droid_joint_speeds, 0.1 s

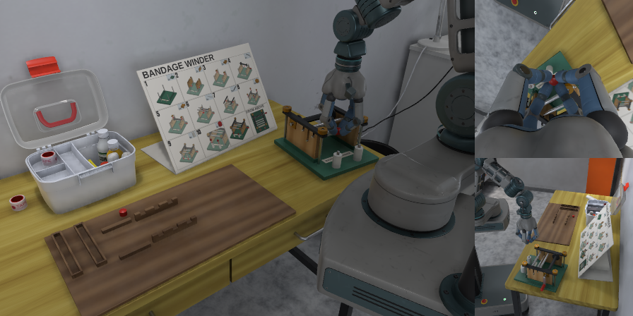R joints 112 -86 11 124 0 45 -4, 282 -289 154, 0 0 -100, 93 -36 0, 15, tips 0 -18 155, 17 0 154, 0 16 154, -16 0 155. Torso joints 582. Base. Camera 32 637 624, 44 -73 -52, -86 -52 0

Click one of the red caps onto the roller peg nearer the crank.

[0.58, 0.15, 0.44, -0.71, -0.05, 0.27, -0.45, 1.00, 0.000, 0.000, 0.000, 0.000, 0.000, 0.000, 0.000, 0.000, 0.000, 0.000, 0.000, 0.000, 0.003, 0.000, 0.000, 0.00]
